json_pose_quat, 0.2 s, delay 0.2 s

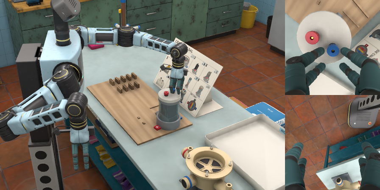R 132 -491 318, 0 0 -100, 0 100 0, 112, tips 19 -66 131, 19 66 131, -19 66 131, -19 -66 131. L 591 76 228, -1 0 -100, 42 91 0, 30, tips 19 23 131, 19 -23 131, -19 -23 131, -19 23 131. Base. Camera 248 -1570 1248, 8 84 -53, 100 -10 0
{"right": {"position": [0.132, -0.491, 0.318], "rotation": [0.001, 0.000, -1.000, -0.001], "gripper": 0.112, "thumb": [0.019, -0.066, 0.131], "index": [0.019, 0.066, 0.131], "middle": [-0.019, 0.066, 0.131], "ring": [-0.019, -0.066, 0.131]}, "left": {"position": [0.591, 0.076, 0.228], "rotation": [0.003, -0.217, -0.976, 0.000], "gripper": 0.030, "thumb": [0.019, 0.023, 0.131], "index": [0.019, -0.023, 0.131], "middle": [-0.019, -0.023, 0.131], "ring": [-0.019, 0.023, 0.131]}, "base": [0.000, 0.000, 0.000]}

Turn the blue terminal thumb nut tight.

{"right": {"rotation": [0.000, 0.000, -1.000, -0.001]}, "left": {"position": [0.591, 0.092, 0.228], "rotation": [0.001, 0.218, -0.976, 0.000], "index": [0.019, -0.024, 0.131], "middle": [-0.019, -0.022, 0.131], "ring": [-0.019, 0.022, 0.131]}}
